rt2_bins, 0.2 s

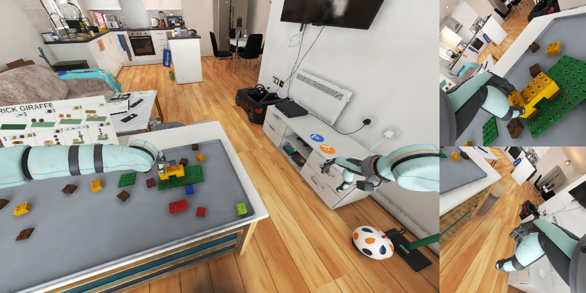R 457 -359 157, 0 1 -100, 100 10 0, 55, tips 13 6 105, 18 73 106, 3 74 105. L 562 226 80, -1 -1 -100, -97 -24 1, 25, tips 12 -20 104, 18 -57 105, 3 -58 104. Base. Head 0 31. Camera 183 -2 554, 73 0 -68, 0 -100 0

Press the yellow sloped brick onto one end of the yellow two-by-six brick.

0 128 128 128 128 128 128 81 128 128 128 128 128 128 128 128 128 128 128 130 128 128 128 223 127 134 132 128 123 131 128 125 129 128 128 128 128 128
